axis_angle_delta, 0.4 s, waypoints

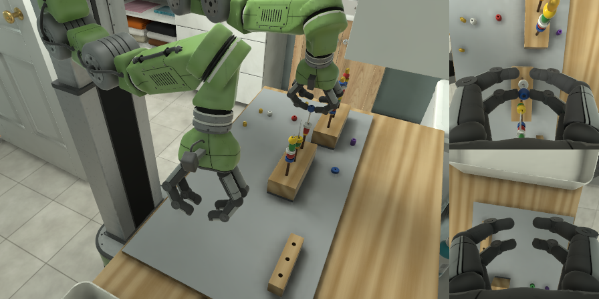R 513 -387 208, 6 -33 -94, -98 -18 0, 24, tips 18 -21 130, 18 20 131, -18 20 130, -18 -20 130. L 573 58 187, 0 30 -96, 100 0 0, 13, tips 18 15 131, 18 -14 131, -18 -15 131, -18 15 131. Base. Camera 713 -689 649, -36 68 -64, 88 47 0

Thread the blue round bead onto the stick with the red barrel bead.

right position: 0.0 0.0 0.0; gripper: 2.4; thumb: 0.0 0.0 0.0; index: 0.0 0.0 0.0; middle: 0.0 0.0 -0.1; ring: 0.0 0.0 -0.1
left position: -0.1 0.0 -3.6; gripper: 2.0; thumb: 0.0 0.4 0.0; index: 0.0 -0.4 0.0; middle: 0.0 0.0 -0.2; ring: 0.0 0.0 -0.2
base: 0.0 0.0 0.0
